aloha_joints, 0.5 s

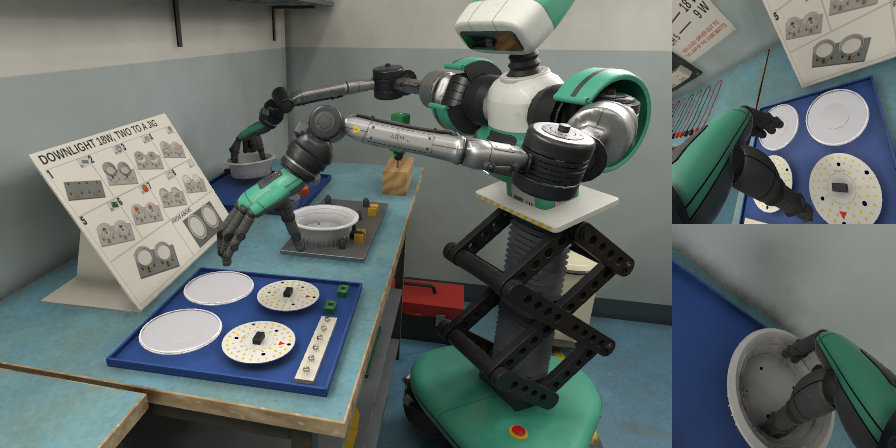R joints 126 82 -120 81 -113 53 -134, 567 -599 842, 2 -1 -100, 80 -60 2, 84, tips 9 -3 125, 20 96 127, 3 97 126, -10 40 66, -22 39 59. L joints 99 33 -76 67 65 -66 28, 728 172 900, -1 0 -100, -99 13 1, 96, tips 15 12 123, 21 -106 124, 4 -106 125, -13 -107 122, -28 -104 102. Torso joints 157. Base. Camera 906 897 1229, -36 -86 -36, -92 38 0
[1.724, 0.573, -1.321, 1.173, 1.139, -1.150, 0.485, 1.00, 0.015, 0.012, 0.123, 0.021, -0.106, 0.124, 0.004, -0.106, 0.125, -0.013, -0.107, 0.122, -0.028, -0.104, 0.102, 2.193, 1.426, -2.090, 1.419, -1.964, 0.924, -2.335, 0.88, 0.009, -0.003, 0.125, 0.020, 0.096, 0.127, 0.003, 0.097, 0.126, -0.010, 0.040, 0.066, -0.022, 0.039, 0.059, 0.157, 0.000, 0.000, 0.000]

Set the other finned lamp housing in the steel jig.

[1.724, 0.573, -1.321, 1.174, 1.138, -1.150, 0.485, 1.00, 0.015, 0.012, 0.123, 0.021, -0.106, 0.124, 0.004, -0.106, 0.125, -0.013, -0.107, 0.122, -0.028, -0.104, 0.102, 2.230, 1.413, -2.032, 1.595, -2.132, 1.253, -1.896, 1.00, 0.014, -0.010, 0.123, 0.021, 0.109, 0.122, 0.005, 0.107, 0.125, -0.010, 0.040, 0.067, -0.021, 0.039, 0.059, 0.157, 0.000, 0.000, 0.000]
